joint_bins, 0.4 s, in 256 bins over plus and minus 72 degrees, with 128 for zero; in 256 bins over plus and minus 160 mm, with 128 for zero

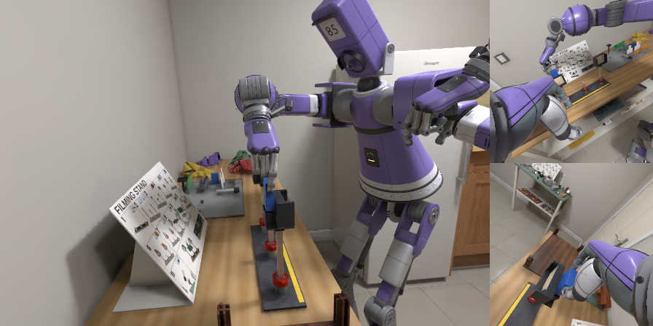R joints 118 2 -82 62 93 -62 -6, 571 156 1093, 1 0 -100, 42 91 0, 21, tips 15 21 124, 15 71 125, 6 45 63, -10 42 56. L joints 18 65 60 135 117 -105 19, 259 294 1163, -13 -22 -97, -86 50 0, 29, tips 15 -16 124, 15 -78 125, 7 -43 74, -10 -40 66. Torso joints 451. Base. Camera 858 626 1283, -43 -87 -25, -89 46 -6

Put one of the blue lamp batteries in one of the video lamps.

127 129 127 130 126 130 130 17 128 128 128 128 128 128 128 128 128 128 128 128 128 128 128 128 128 128 128 78 128 128 128 128 128 128 128 128 128 128 128 128 128 128 128 128
